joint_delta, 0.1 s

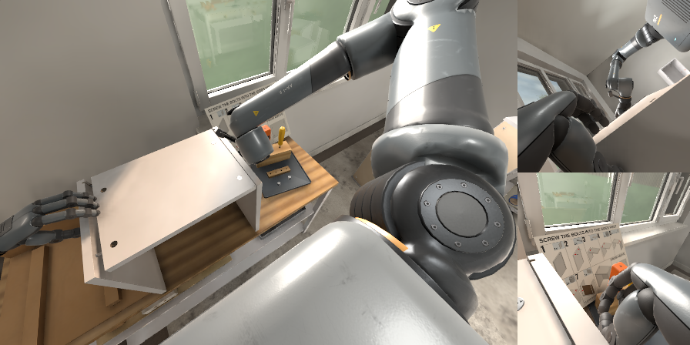R joints 104 76 -119 126 -137 66 -25, 519 -229 1046, 39 25 -89, 54 -84 1, 0, tips 17 40 107, 24 51 108, 6 44 69, -13 41 61. L joints 41 84 -75 93 6 72 53, 471 213 1103, 0 -76 -65, 0 65 -76, 58, tips 17 -9 124, 27 -83 124, 6 -83 125, -16 -84 121. Torso joints 768. Base. Head -33 54. Camera 112 -39 1519, 50 -32 -80, -54 -84 0

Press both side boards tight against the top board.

R505495500500507502501500t500501499i500499499m500500501r500500500 L520501479510510490495499t500499500i500500500m500500500r500499500 T498 B500500500
